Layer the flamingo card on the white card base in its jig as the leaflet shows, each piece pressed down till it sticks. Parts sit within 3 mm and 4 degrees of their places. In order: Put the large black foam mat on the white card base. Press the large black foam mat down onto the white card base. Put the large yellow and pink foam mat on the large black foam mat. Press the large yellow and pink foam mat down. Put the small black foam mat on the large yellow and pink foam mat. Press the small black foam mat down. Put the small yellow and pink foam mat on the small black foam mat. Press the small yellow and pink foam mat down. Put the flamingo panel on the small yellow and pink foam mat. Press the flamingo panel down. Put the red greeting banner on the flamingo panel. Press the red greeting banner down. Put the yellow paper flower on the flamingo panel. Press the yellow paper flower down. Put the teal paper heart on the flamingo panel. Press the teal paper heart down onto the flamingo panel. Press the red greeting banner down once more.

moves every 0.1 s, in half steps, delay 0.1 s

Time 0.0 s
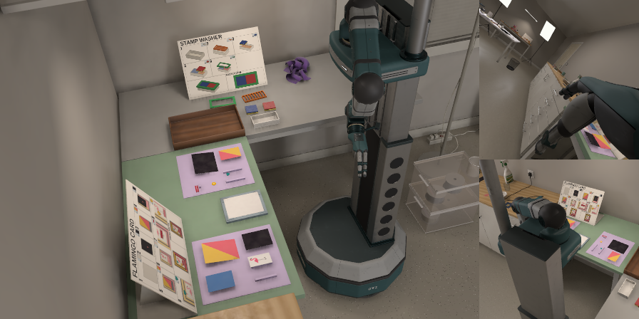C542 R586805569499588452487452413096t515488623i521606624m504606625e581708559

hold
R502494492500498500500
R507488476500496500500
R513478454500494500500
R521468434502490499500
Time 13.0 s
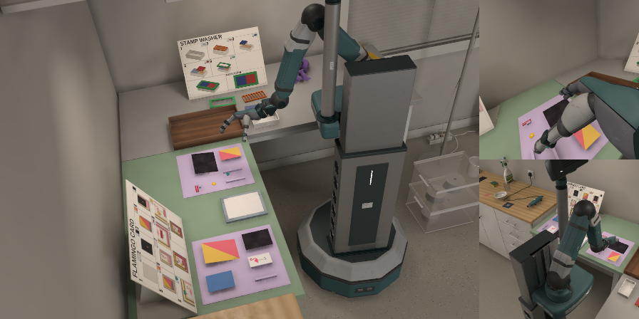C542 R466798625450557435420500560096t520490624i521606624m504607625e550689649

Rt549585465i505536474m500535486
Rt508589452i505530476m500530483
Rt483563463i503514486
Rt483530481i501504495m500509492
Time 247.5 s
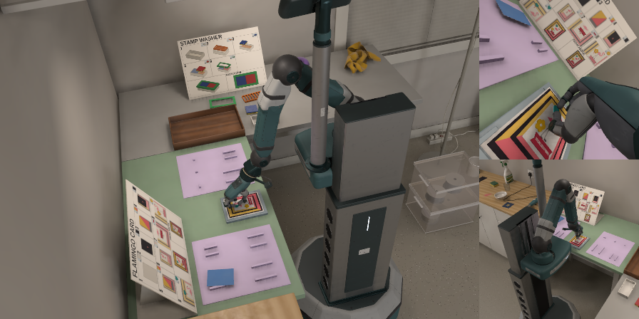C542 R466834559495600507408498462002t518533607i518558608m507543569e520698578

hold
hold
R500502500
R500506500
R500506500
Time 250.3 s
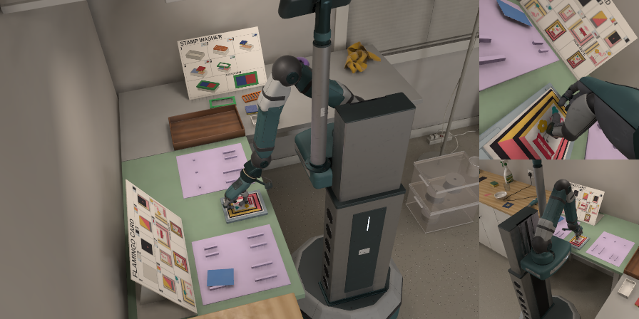C542 R467834558495600506408498462008t518530607i518563608m507543574e520698578

Rt500497500i501495500
R500502500i501494500
Ri501495500
R500504500i500495500
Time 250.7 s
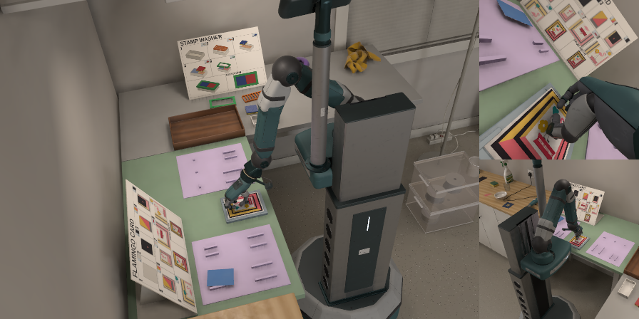C542 R467835558495600506408498462007t518528607i519557608m507543574e520698577

R500504500t500500499
R500506500t500504499i500498499
R500506500t500506498i501496497m500500498
R503506501t500508497i501494496m500500497
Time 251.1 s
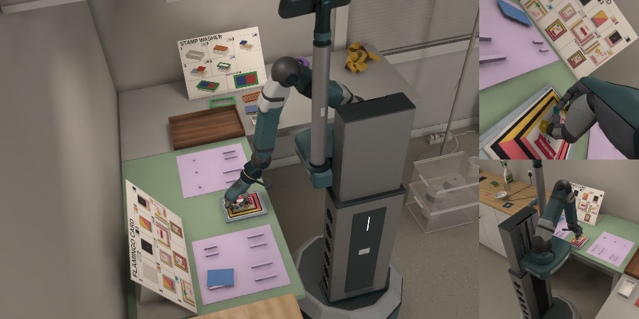C542 R467835558495600506408498462003t518530606i519553607m507543574e519699577

Rt501507498m500500497
R500502500t501506498i501496499m500500497
Rt501505499i501497500m500500497
Rt501506498i501496500m500500497
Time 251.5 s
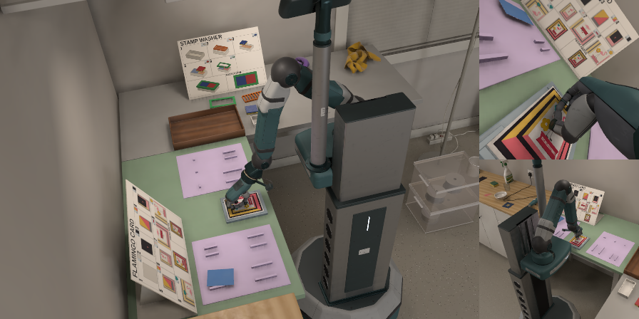C542 R467836558495600506408498462000t518535605i520548604m507543570e519699577

Rt500507498i500495499m500500497
Rt501508497m500500497
Rm500500497
Rt501509497i500496498m500500497
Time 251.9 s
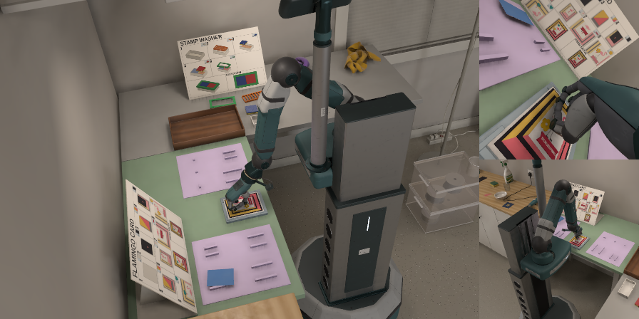C542 R467836558495600506408498461000t517535606i521546605m507543566e519699577

R496506500i500495497m500501498
R496508500
Rm500501499
Rm500501499
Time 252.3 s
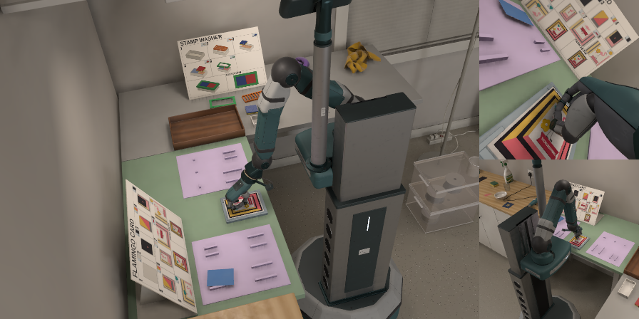C542 R467836558495600506408498461000t517535606i520546606m507544563e519699577

hold
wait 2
R496500502
R496492502
R496480505
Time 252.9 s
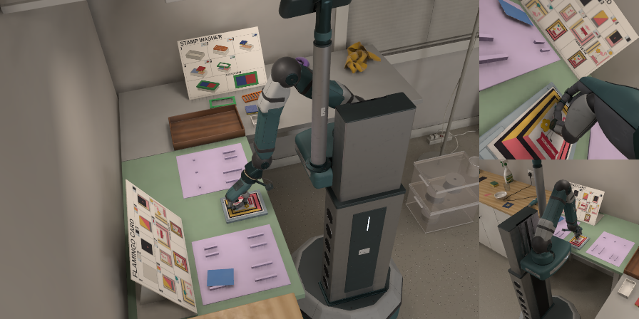C542 R467835558495600506408498462000t517535606i520546606m507545563e519699577

R499470507i500497497
R499464510500502500500
R497466511
R497478506
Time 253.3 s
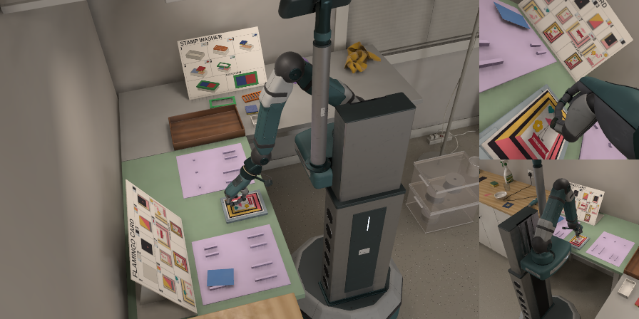C542 R467830559495600506407498462000t517538606i520548607m507545563e523695579

hold
hold
R498504492492510498500
R499508485485518494500t501504497i500499498m500500501
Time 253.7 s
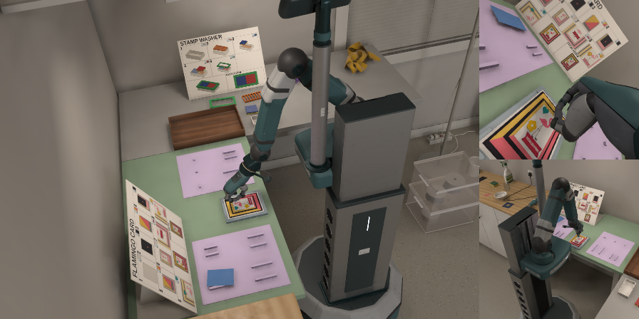C542 R466827560495600507407498463000t517538606i520548607m507545563e525693580

R500512488488514495500t501497500i499508500m499500504
R500512496t500491502i498516501m499500507
R500514500t500490501i498516502m500499507
R500516500t500492501
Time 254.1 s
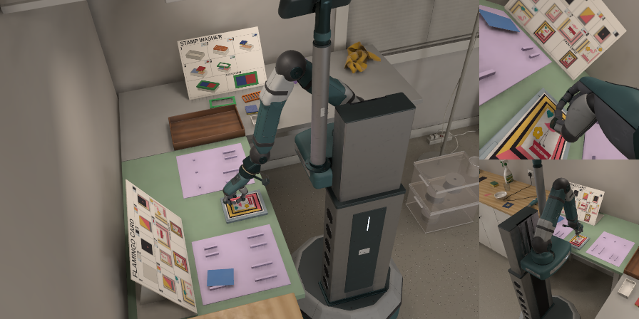C542 R466829558498600500404498471000t518536606i519555607m506545566e523695579

R500516500m500501503
R501514502t500498500m500500504
R501512502
R500512500
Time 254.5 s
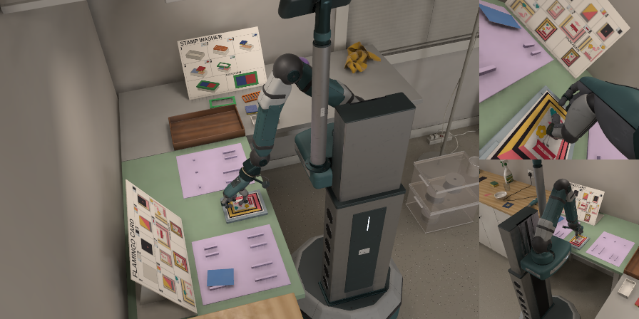C542 R466833558499600500404499471012t517528607i518566608m506545572e521697578

R502512499t500501500i500499500
R502510499
R500506500
hold
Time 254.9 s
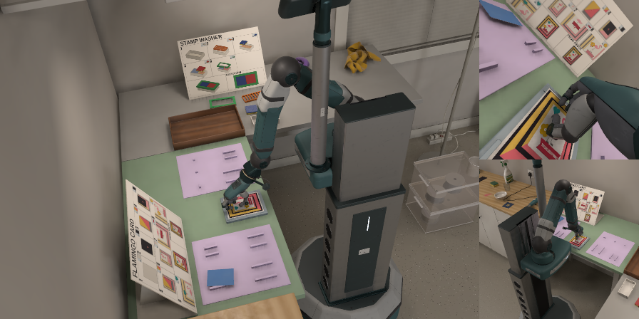C542 R466835558499600500404499471012t517528607i518566608m507544574e519699578

hold
hold
Rt500504500i500495500
hold
Rt500504500i501494500
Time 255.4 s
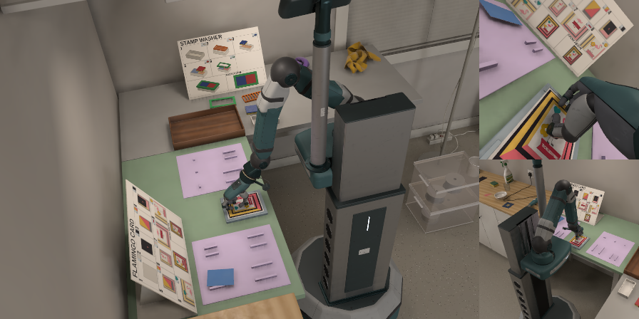C542 R466836558498600500404498471009t517530607i518563608m507544574e519699578

Ri501494500
Rt500502500i501494500
Rt500498500i501494500
Rt500500498i500498498
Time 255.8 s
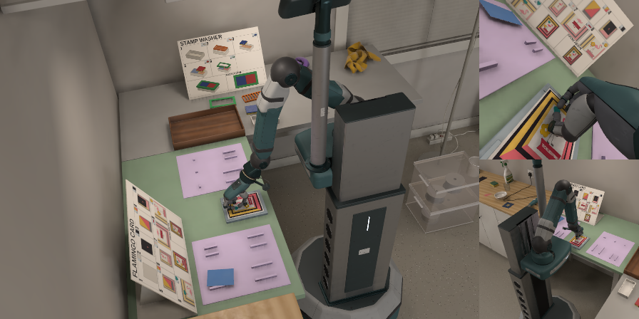C542 R466835558498600500404498471003t517532607i519558609m507544574e519699578

Rt500501498m500500497
hold
Rm500500497
Rm500500497
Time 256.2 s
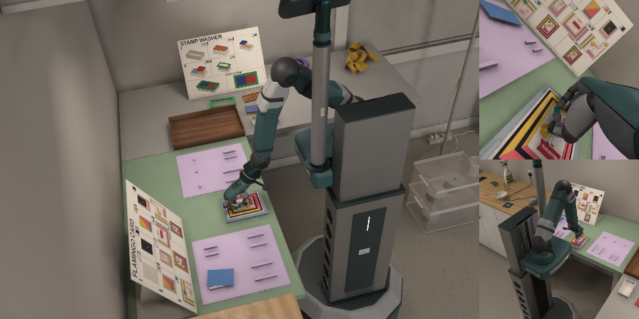C542 R466836558498600500404498471004t517532606i518557608m507544571e519699578

hold
Rm500500498
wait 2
R500498500
R500496500500502500500
R501496502496506500500
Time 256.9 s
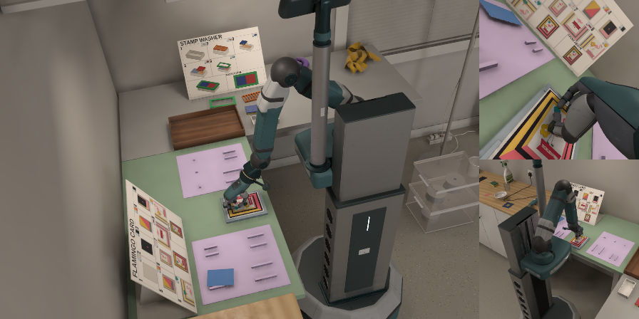C542 R466835558498600500404498471004t517532606i518558608m507544569e519699578

R504496503492512498500
R504498503491514496500
R504500503492512498500t500501500i500498500
R503502501495508498500t500504501i500496501m499500506
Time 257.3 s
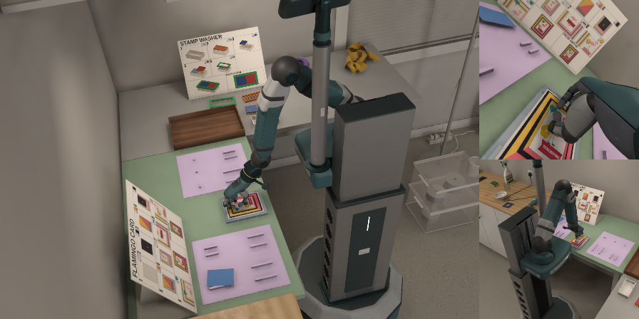C542 R467835558500600495402499478002t517533605i519556607m507544569e519699578

Rt500504501
R501500502t500504500i500496500
R500500500t500499500i500502500
R500494500t500491500i499514499
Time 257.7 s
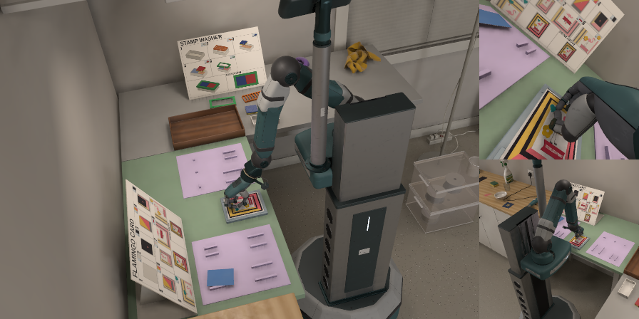C542 R467835558500600492402499481000t518536606i519553608m506544574e519699578

R500488500
R498480505500502500500
R499476514500504500500i499503500
R493478538500510500500
